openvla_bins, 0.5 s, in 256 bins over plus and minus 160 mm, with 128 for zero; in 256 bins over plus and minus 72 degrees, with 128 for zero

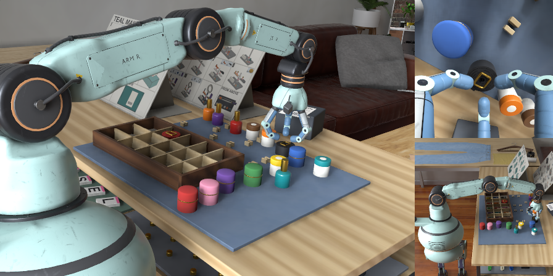R 208 2 1337, -6 92 38, -74 -30 61, 33, tips 0 -25 132, 22 12 133, -21 12 133. Base. Camera 518, 6 -93 -36

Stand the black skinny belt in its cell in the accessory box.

127 140 132 127 128 127 43 128 132 128 125 126 128 131 125 128 128 128 128
